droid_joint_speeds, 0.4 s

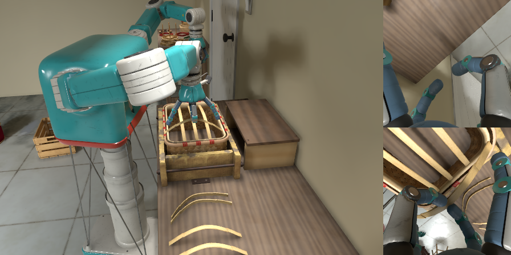R joints 102 57 -79 125 -76 81 -16, 351 -140 205, 4 1 -100, 25 -97 0, 6, tips 0 -9 111, 76 0 121, 0 10 111, -80 0 120. L joints 91 109 -76 135 -69 87 -119, 296 385 227, 0 0 -100, -97 -25 0, 21, tips 0 17 111, 96 0 109, 0 -17 111, -96 0 109. Torso joints 392. Base. Camera 467 -929 628, -14 86 -49, 99 14 -3

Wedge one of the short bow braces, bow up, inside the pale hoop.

[0.20, -0.71, 0.06, -0.40, 0.16, 0.06, 0.34, 1.00, 0.000, 0.000, 0.000, -0.003, 0.000, 0.000, 0.000, 0.000, 0.000, 0.000, 0.000, 0.000, 0.00, 0.00, 0.00, 0.00, 0.00, 0.00, 0.00, 0.83, 0.000, 0.000, 0.000, 0.000, 0.000, 0.000, 0.000, 0.000, 0.000, 0.000, 0.000, 0.000, -0.001, 0.000, 0.000, 0.000]
